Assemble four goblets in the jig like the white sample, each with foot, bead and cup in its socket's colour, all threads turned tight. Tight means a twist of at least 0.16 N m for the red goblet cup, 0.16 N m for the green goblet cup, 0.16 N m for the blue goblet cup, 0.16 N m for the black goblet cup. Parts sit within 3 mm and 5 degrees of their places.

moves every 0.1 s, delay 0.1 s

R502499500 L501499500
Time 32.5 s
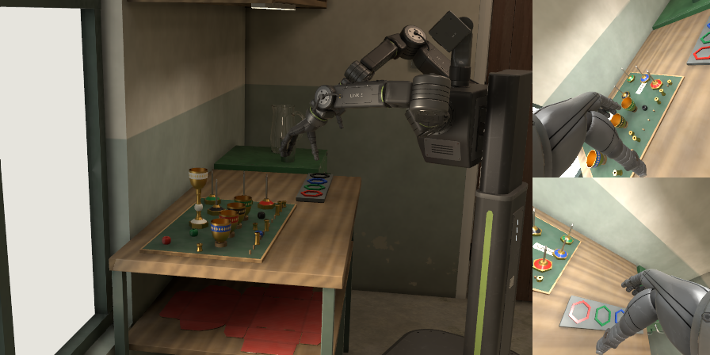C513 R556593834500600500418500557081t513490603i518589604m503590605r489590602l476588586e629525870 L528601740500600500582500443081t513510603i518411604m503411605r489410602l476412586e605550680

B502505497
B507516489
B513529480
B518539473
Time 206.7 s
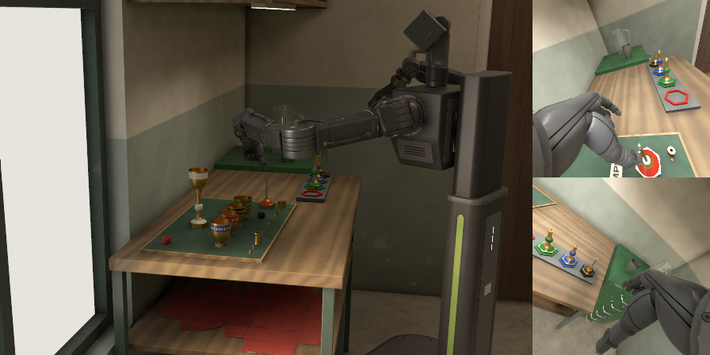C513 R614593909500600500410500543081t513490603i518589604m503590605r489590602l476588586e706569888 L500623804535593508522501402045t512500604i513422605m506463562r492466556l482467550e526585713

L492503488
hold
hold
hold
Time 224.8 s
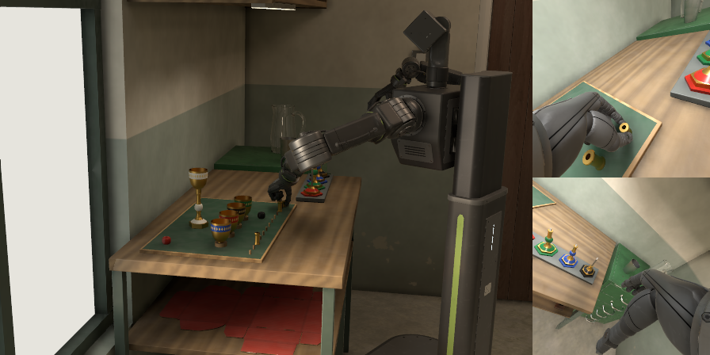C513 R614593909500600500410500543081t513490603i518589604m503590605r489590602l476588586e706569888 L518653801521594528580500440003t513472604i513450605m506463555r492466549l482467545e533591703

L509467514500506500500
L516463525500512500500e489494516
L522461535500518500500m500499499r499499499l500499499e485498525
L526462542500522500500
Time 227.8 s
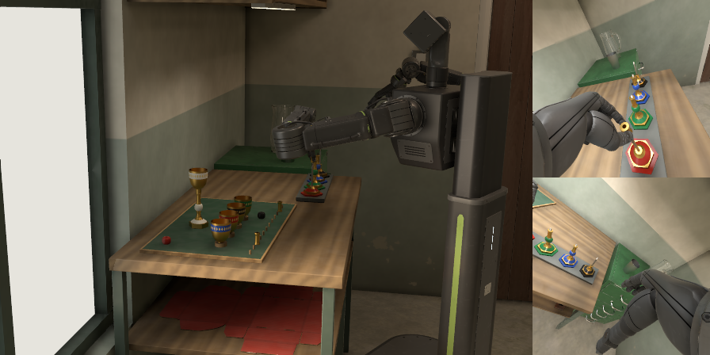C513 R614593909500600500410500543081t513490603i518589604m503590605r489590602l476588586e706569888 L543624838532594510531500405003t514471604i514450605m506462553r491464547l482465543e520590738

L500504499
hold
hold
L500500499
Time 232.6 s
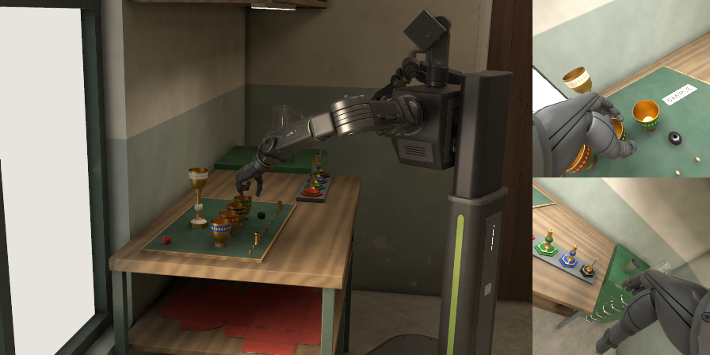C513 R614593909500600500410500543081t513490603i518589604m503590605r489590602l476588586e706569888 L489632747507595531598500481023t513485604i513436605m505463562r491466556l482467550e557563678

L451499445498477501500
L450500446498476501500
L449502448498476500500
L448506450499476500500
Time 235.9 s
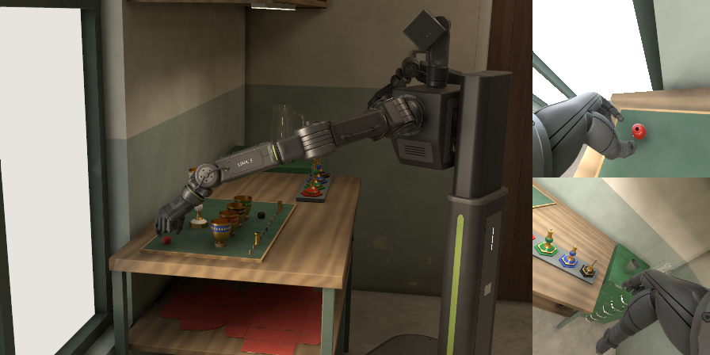C513 R614593909500600500410500543081t513490603i518589604m503590605r489590602l476588586e706569888 L437648701486596526589500546023t513485604i513436605m505463562r491466556l482467550e535583697

L496515510t500498500i500502500
L498512505t500496500i500504500r500500499
L500509502t500498500i500501500r500500499
Lt500496500i500503500
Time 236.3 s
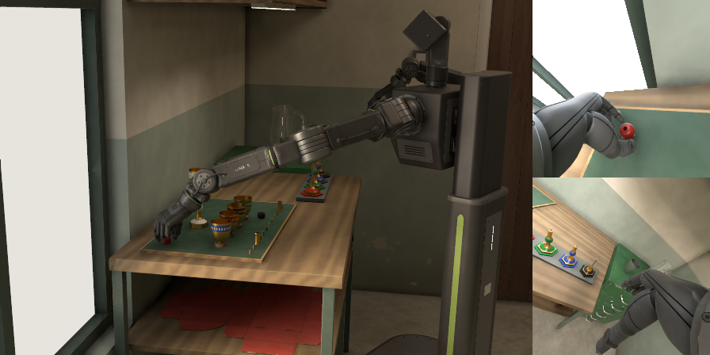C513 R613593909500600500410500543081t513490603i518589604m503590605r489590602l476588586e706569888 L435653704487596526589500546019t513483604i513439605m505463562r491466555l482467550e533586701

Lt500501500i500499500r500500501
Lt500501500
Lt500499500i500502500
Lt500496500i500504500
Li500504500
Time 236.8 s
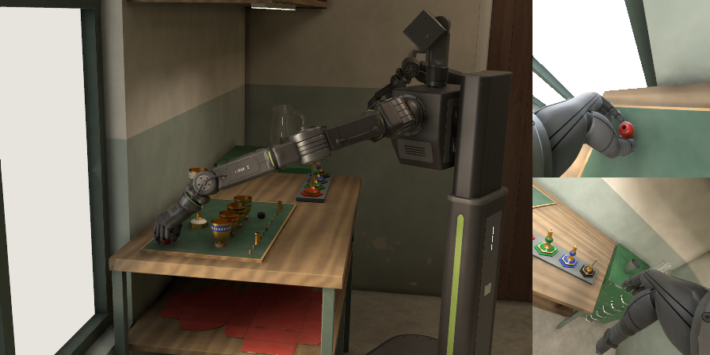C513 R614593909500600500410500543081t513490603i518589604m503590605r489590602l476588586e706569888 L435654704486596526589500546019t513483604i513439605m505463562r492466556l482467550e532587701

Lt500496500i500504500
Lt500497500i500504500
Lt500497500i500504500
Lt500499500i500502500r500500499
Lt500493498i501507498m500500499r500500498l500500499
Lt501488497i502512496m500500497r500500497l501500498
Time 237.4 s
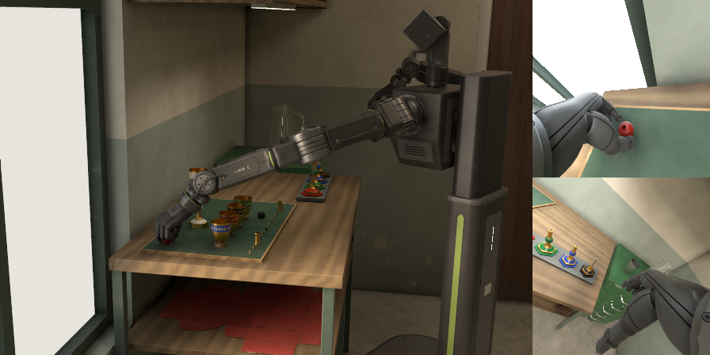C513 R614593909500600500410500543081t513490603i518589604m503590605r489590602l476588586e706569888 L435654704486596526589500546012t513478604i513444606m505463562r492466556l482467550e532587701

Lt501486496i502514495
Lt501485496m500500497r500500498l501499498
Lm500500497r500500498l501500498
Li501512497r500500498l500500498
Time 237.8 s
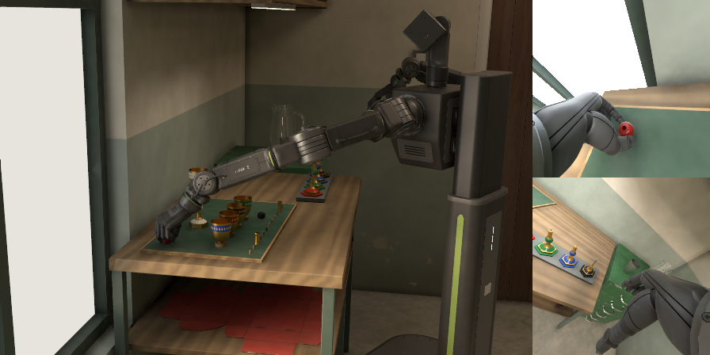C513 R614593909500600500410500543081t513490603i518589604m503590605r489590602l476588586e706569888 L435654704486596526589500546010t513477604i513446605m505463560r492467553l482467548e532587701

Lm500500497r500500498l500500498
hold
Li502513496m500500498r500500498l500499498
Lm500500498r500500498
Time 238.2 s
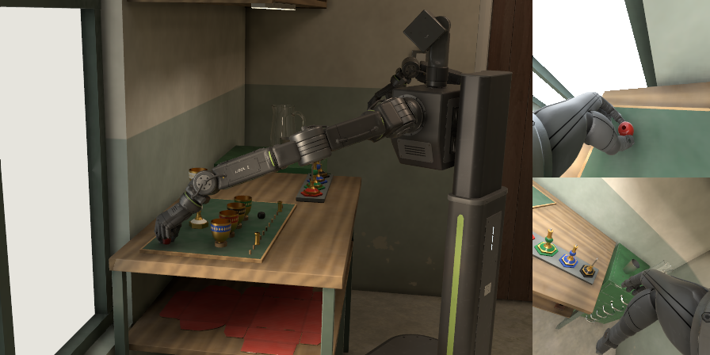C513 R614593909500600500410500543081t513490603i518589604m503590605r489590602l476588586e706569888 L435654704486596526589500546010t513477604i513445605m506463555r492467550l482467545e533587701

L501494500
L502485501
L505473506m500499499r500499499l500499499
L512461513500501500500
L520452523500504500500
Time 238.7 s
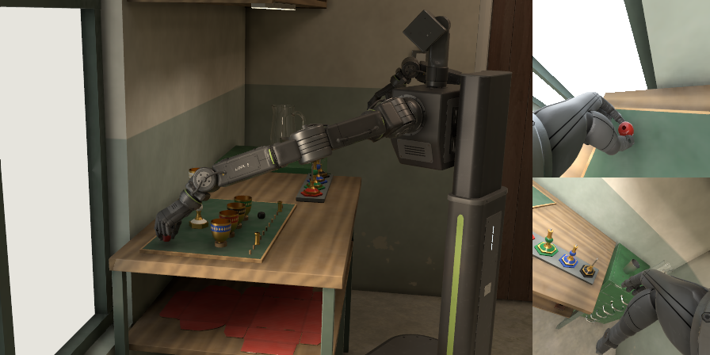C513 R613593909500600500410500543081t513490603i518589604m503590605r489590602l476588586e706569888 L435651704486596526589500546010t513477604i513445605m506463554r492466548l482466544e533585700

L527446531500509500500
L531444537500512500500r500499499
L533444540501515500500
L534444542501516499500
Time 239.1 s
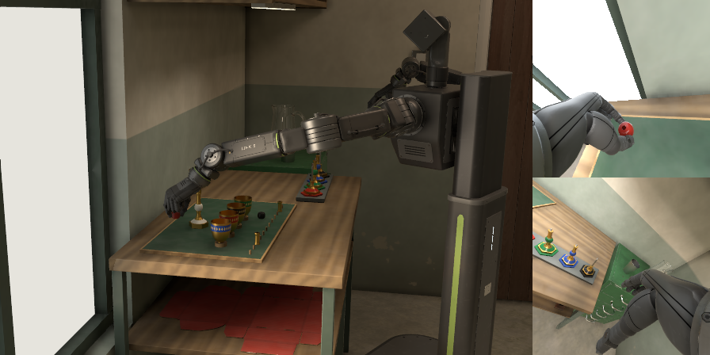C513 R614593909500600500410500543081t513490603i518589604m503590605r489590602l476588586e706569888 L442636712488596526592501540010t513477604i513445605m506462553r492465548l482465543e540576691

L534444542501517499500e517486484
L534445542500517499500e516491487
L534447542501517500500
L536456544501518500500
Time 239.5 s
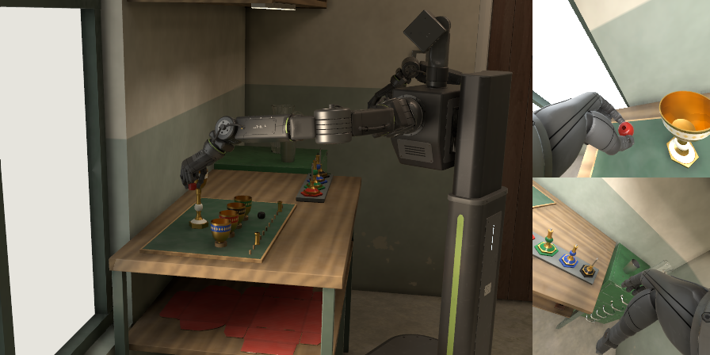C513 R614593909500600500410500543081t513490603i518589604m503590605r489590602l476588586e706569888 L452618726493596528597501524010t513477604i513445605m506462553r492465547l482465543e546570685

L539470548501519499500
L542484553500521499500
L544496556500522499500
L546503558500523499500
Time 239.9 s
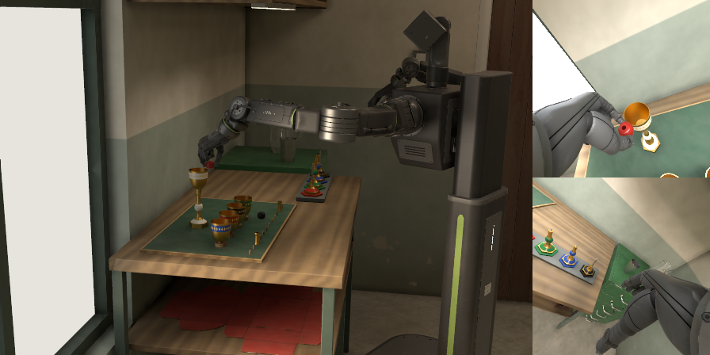C513 R614593909500600500410500543081t513490603i518589604m503590605r489590602l476588586e706569888 L464607740498596529600501505010t513477604i513445605m506462553r492465547l482465543e549569683

L547507559501523499500
L548509560501524499500
L548509561501524499500
L548509561501524499500
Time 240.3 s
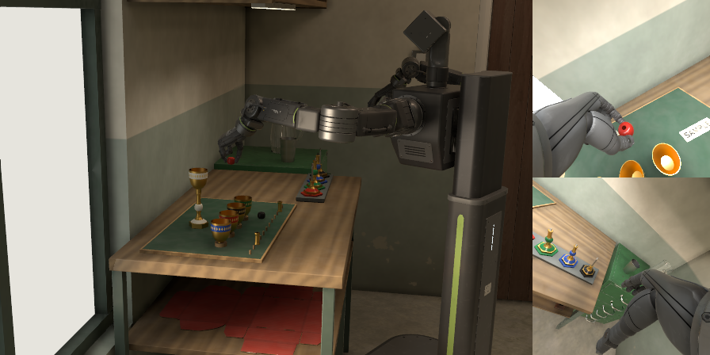C513 R614593909500600500410500543081t513490603i518589604m503590605r489590602l476588586e706569888 L478609758505596528598500480010t513477604i513445605m506462553r492465547l482465543e548569683

L547509560501524500500
L547509560501524500500
L547509560500523500500
L548509560500523499500
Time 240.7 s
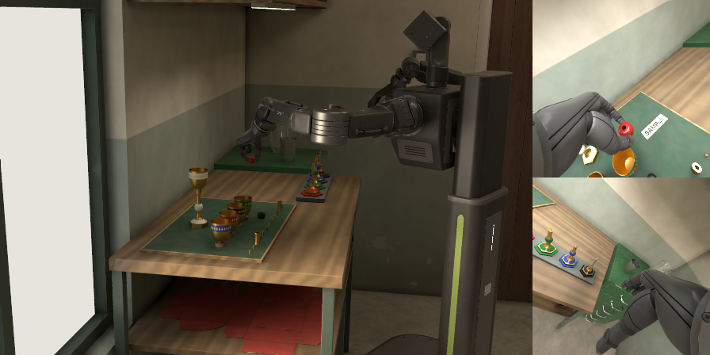C513 R614593909500600500410500543081t513490603i518589604m503590605r489590602l476588586e706569888 L493612777512596526590501456010t513477604i513445605m506462553r492465547l482465543e543572688

L548509560500523499500
L548509560501523499500e471519536
L547509560501523500500e471518541
L547508560501523500500e471516548
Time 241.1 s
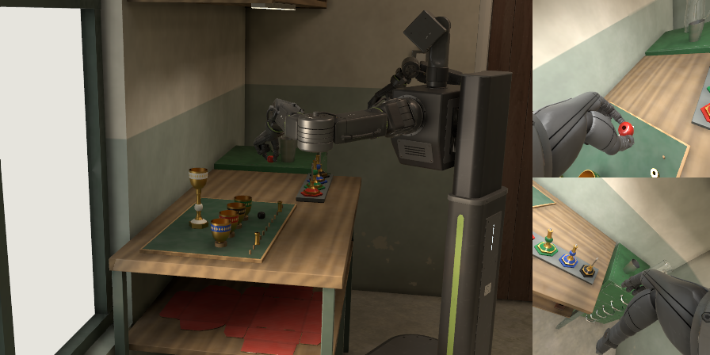C513 R614593909500600500410500543081t513490603i518589604m503590605r489590602l476588586e706569888 L508615796519596522576500435010t513477604i513445605m506462553r492465547l482465543e534578697

L547509559500523500500
L547508559500523500500
L546508558500523500500
L544508555501520500500
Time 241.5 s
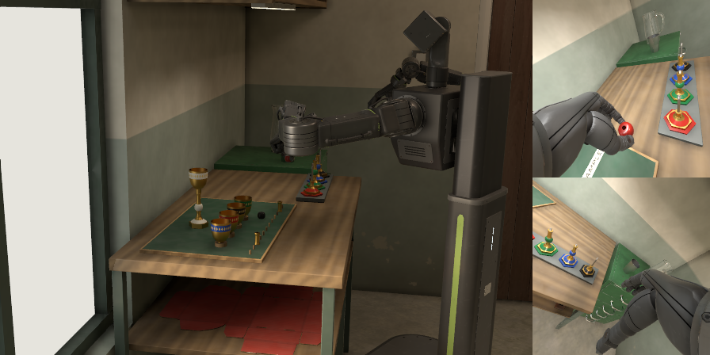C513 R614593909500600500410500543081t513490603i518589604m503590605r489590602l476588586e706569888 L523618815524596516558500418010t513477604i513445605m506462553r492465547l482465543e525583713

L540507549501515500500
L534506540501510500500
L526504531
L518503521
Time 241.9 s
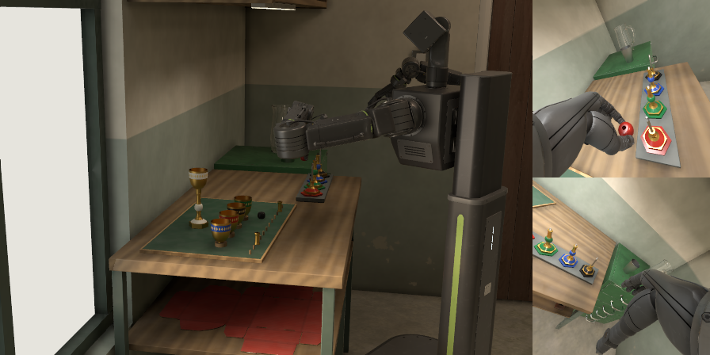C513 R614593909500600500410500543081t513490603i518589604m503590605r489590602l476588586e706569888 L536621832526596512541500409010t513477604i513445605m506462553r492465547l482465543e521588731

hold
hold
hold
hold
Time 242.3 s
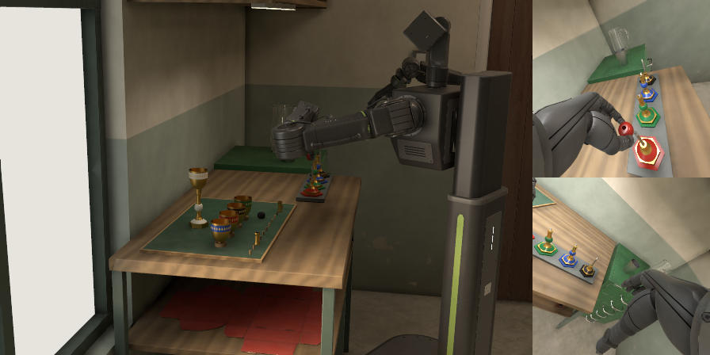C513 R614593909500600500410500543081t513490603i518589604m503590605r489590602l476588586e706569888 L541622837527596511539500408010t513477604i513445605m506462553r492465547l482465543e520590737

hold
hold
L500499498
hold
hold
L500499498
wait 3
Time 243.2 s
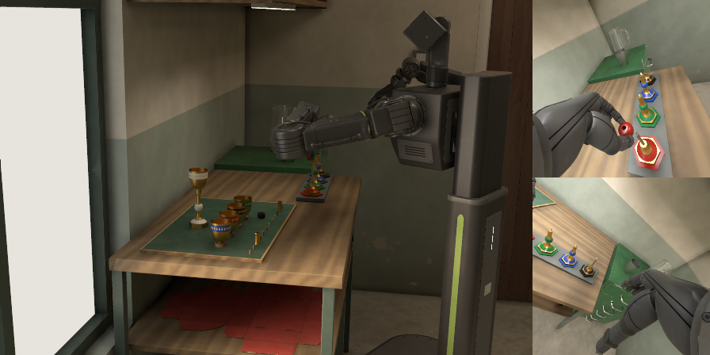C513 R614593909500600500410500543081t513490603i518589604m503590605r489590602l476588586e706569888 L540621837527596512539500408010t513477604i513445605m506462553r492465547l482465543e520590737

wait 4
L504502501
L508503503
L509505503
L507505502
L504505500
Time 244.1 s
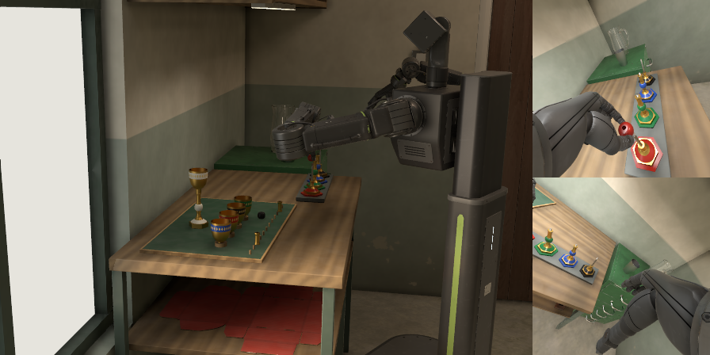C513 R614593909500600500410500543081t513490603i518589604m503590605r489590602l476588586e706569888 L542622838527596512539500408010t513477604i513445605m506462553r492465547l482465543e520591738

L502505499
L501505499
L501505499
hold
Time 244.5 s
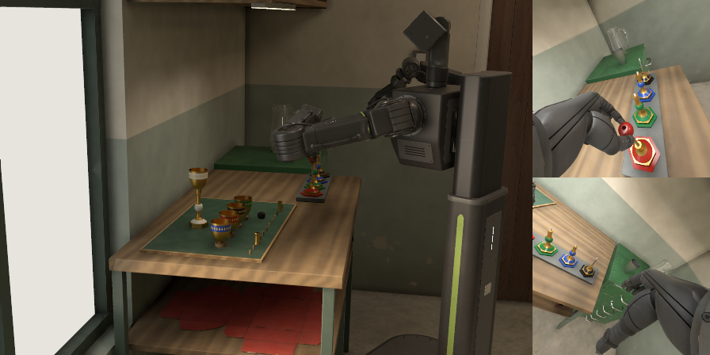C513 R614593909500600500410500543081t513490603i518589604m503590605r489590602l476588586e706569888 L543624838527596512539500408010t513477604i513445605m506462553r492465547l482465543e520592738

hold
hold
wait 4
L500505499
L500512499
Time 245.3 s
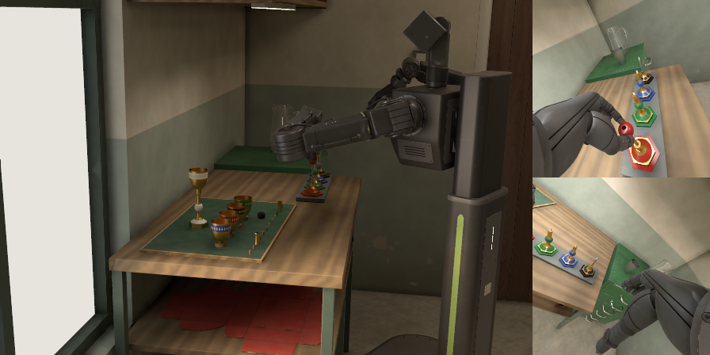C513 R614593909500600500410500543081t513490603i518589604m503590605r489590602l476588586e706569888 L543625838527596512539500408010t513477604i513445605m506462553r492465547l482465543e521592738

L500522499
L500528499
L500530498e503509497
L500528498t500486496r499499500e503509498
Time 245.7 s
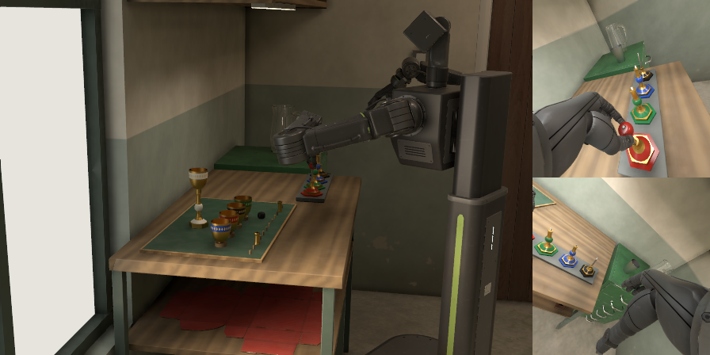C513 R614593909500600500410500543081t513490603i518589604m503590605r489590602l476588586e706569888 L543631838527596512539500408010t513477604i513445605m506462553r492465547l482465543e521595738

L501522498
L501516499t500489497i502510497r500499500
L501510499t501496499i501503499r501500500
Lt501501500i500499500
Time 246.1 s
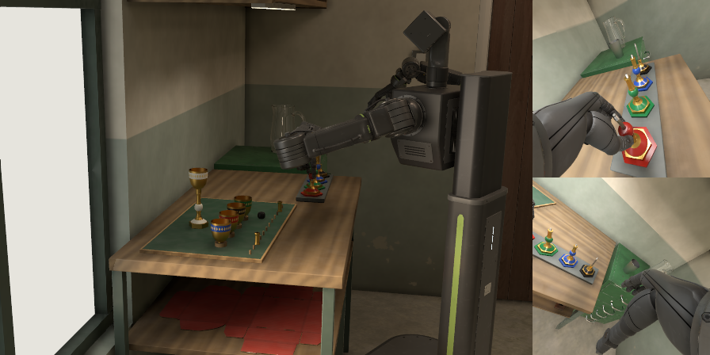C513 R614593909500600500410500543081t513490603i518589604m503590605r489590602l476588586e706569888 L543639838527596512539500408011t512477604i513445605m506462553r491464547l482465543e522598737

L500502499t501502500r500501500
Lt500502500i500499500
Lt500502500i500498500
Lt500505500i500494500m500500501r500500501l500500501
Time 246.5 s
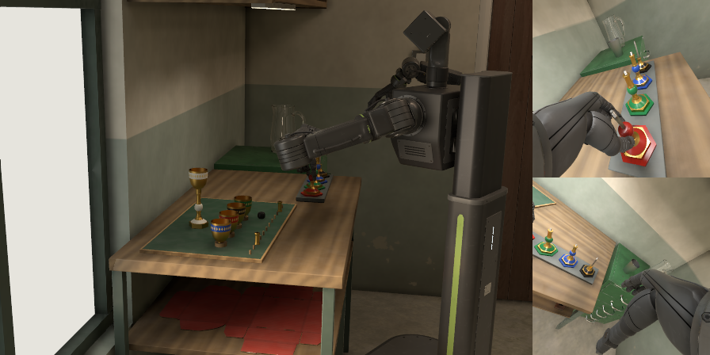C513 R614593909500600500410500543081t513490603i518589604m503590605r489590602l476588586e706569888 L543640838527596512539500408014t513479604i513443605m506462553r492465547l482465543e522598737

Lt500506500i500494500m500501504r500501503l501502502
Lm500500505l500502504
Lm500500505r500501506l500501503
L498495498m500500505
